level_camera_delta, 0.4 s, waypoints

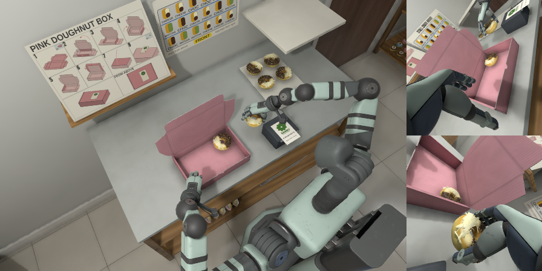R 156 1075 697, -11 99 2, -98 -11 15, 76, tips 11 -3 104, 18 89 104, 3 82 105, -10 81 102. L -85 1024 366, 1 98 18, -8 18 -98, 79, tips 13 7 104, 18 -84 106, 3 -85 106, -11 -86 102. Base. Camera 1987, -6 86 50, 100 7 0

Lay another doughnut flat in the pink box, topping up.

R431493433500492499498t500502501i500500500m500499500r500499500 L500500499500500500499t500500500i500498500m500500500r500500500 B500500500
